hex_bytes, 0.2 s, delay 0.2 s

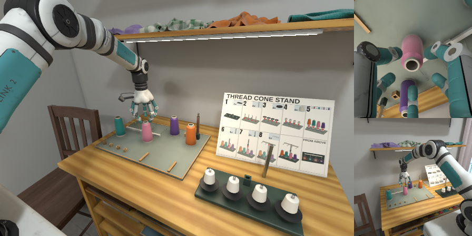R -175 343 758, 0 100 0, 46 0 89, 64, tips 0 -39 147, 38 -12 147, 24 33 147, -24 32 147, -37 -12 147. Base. Camera 490, -1 42 91, 100 3 0

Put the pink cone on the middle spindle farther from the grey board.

8037FB8D3800800800B1E80082A8007DA80C8007E87DF8008187DF80082C80E800800800800
